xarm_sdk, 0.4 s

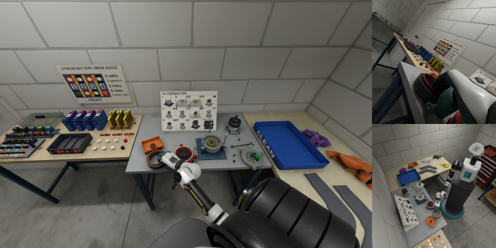R 488 -207 37, 54 15 -83, 80 21 56, 34, tips 15 22 124, 21 71 125, 4 71 125, -12 74 122, -28 75 109. Base. Head -37 41. Camera 58 -54 733, 60 -45 -66, -60 -80 0
arm.set_servo_cartesian([487.7, -206.5, 37.3, 145.7, -0.1, 105.0])
arm.set_gripper_position(303)
arm.move_thumb(15.1, 21.5, 124.3)
arm.move_index(21.0, 70.7, 125.5)
arm.move_middle(3.9, 70.9, 125.3)
arm.move_ring(-12.4, 73.9, 122.1)
arm.move_little(-27.6, 74.8, 109.3)
base.move(0.0, 0.0, 0.0)
head.move(-37.1, 41.4)

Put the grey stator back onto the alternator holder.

arm.set_servo_cartesian([487.3, -206.6, 37.0, 145.7, -0.1, 105.0])
arm.set_gripper_position(181)
arm.move_thumb(15.2, 28.0, 124.3)
arm.move_index(21.0, 62.3, 125.5)
arm.move_middle(3.9, 62.5, 125.3)
arm.move_ring(-12.4, 73.9, 122.0)
arm.move_little(-27.7, 66.4, 109.3)
